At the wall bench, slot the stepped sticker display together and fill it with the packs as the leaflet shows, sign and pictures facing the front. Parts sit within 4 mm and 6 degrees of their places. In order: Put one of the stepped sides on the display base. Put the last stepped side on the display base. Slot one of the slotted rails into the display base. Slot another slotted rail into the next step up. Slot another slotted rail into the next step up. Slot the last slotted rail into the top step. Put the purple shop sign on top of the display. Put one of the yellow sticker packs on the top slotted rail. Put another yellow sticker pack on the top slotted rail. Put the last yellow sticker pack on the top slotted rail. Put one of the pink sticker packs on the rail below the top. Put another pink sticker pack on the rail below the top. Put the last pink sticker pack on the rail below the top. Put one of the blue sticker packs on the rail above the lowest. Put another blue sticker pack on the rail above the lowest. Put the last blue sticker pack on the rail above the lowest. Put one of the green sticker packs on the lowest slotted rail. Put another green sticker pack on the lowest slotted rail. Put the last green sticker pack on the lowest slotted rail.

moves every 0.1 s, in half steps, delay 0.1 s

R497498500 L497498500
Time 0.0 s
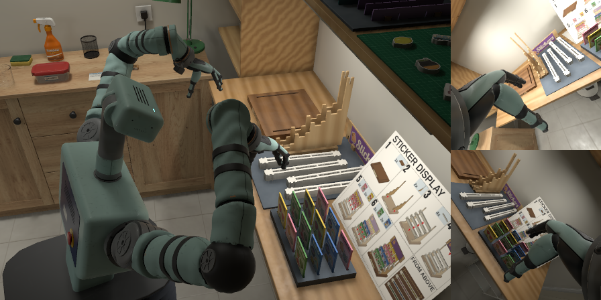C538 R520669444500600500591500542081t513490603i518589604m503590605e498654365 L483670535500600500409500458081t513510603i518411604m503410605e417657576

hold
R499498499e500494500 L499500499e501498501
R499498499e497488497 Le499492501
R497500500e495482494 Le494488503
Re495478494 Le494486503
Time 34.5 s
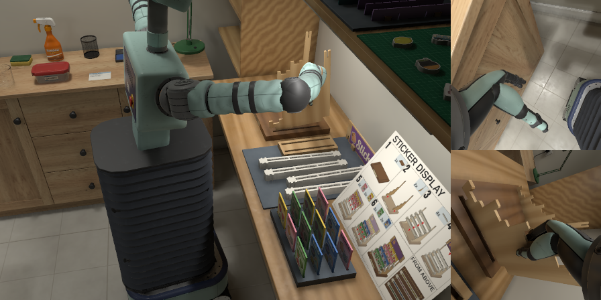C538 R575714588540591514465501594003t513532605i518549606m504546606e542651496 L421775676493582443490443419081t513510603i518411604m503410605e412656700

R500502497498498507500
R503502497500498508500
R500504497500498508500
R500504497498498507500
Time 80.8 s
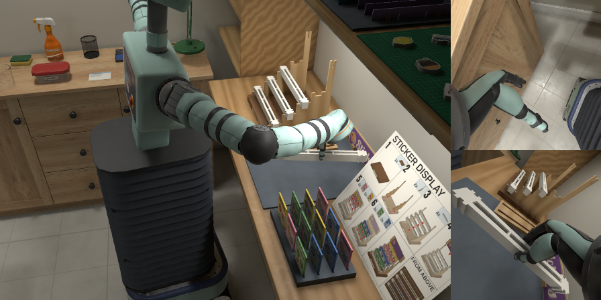C538 R574720525500600499514501599018t512525606i517555606m503555606e518662457 L421775675493582443490443419081t513510603i518411604m503410605e412656700

R483448586503536500500
R486450589503536500500
R487452590500538500500
R490456593500538500500
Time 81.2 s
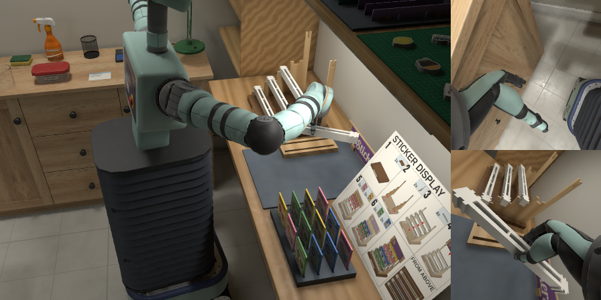C538 R570708547500600499545501589018t512525606i517555606m503555606e524657463 L421775675493582443490443419081t513510603i518411604m503410605e412656700

R494458595503538500500
R496462593503538500500e552480569
R499464593500538500500
R501468596500538500500
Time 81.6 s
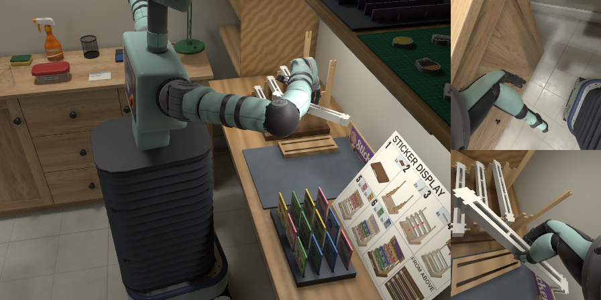C538 R570700568500600499568501573018t512525606i517555606m503555606e535653479 L421775675493582443490443419081t513510603i518411604m503410605e412656700

R504472596501538499500
R507474597501538499500
R508478595500538500500
R511480595500538500500
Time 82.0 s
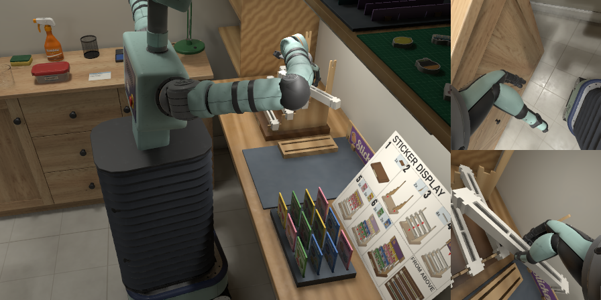C538 R571696587500600500584501554018t512525606i517555606m503555606e542649497 L421775676493582443490443419081t513510603i518411604m503410605e412656700

R514482595501538499500
R515486597501536499500
R518492594501534499500
R516500580501526499500
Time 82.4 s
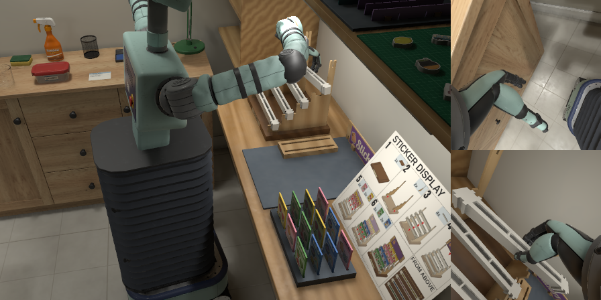C538 R575693609500600500596500529018t512525606i517555606m503555606e543645524 L421776676493582443490443419081t513510603i518411604m503410605e412656700

R511510560501516499500
R507518531501508499500
R502522509
R500516497501502501500
